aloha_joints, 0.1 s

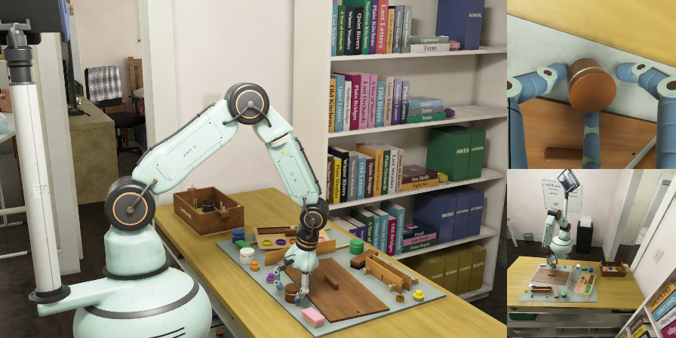R joints 103 47 110 26 37 -118, -79 -428 841, 21 12 -97, 97 -17 18, 57, tips 0 -37 147, 32 18 147, -31 18 147. Torso joints 304. Base. Camera -1238 246 1586, 87 -41 -28, -43 -90 -1
[1.803, 0.828, 1.913, 0.455, 0.651, -2.052, 0.40, 0.000, -0.037, 0.147, 0.032, 0.018, 0.147, -0.031, 0.018, 0.147, 0.304, 0.000, 0.000, 0.000]

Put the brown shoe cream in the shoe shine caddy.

[1.803, 0.827, 1.914, 0.455, 0.650, -2.052, 0.33, 0.000, -0.032, 0.147, 0.027, 0.015, 0.147, -0.026, 0.015, 0.147, 0.304, 0.000, 0.000, 0.000]
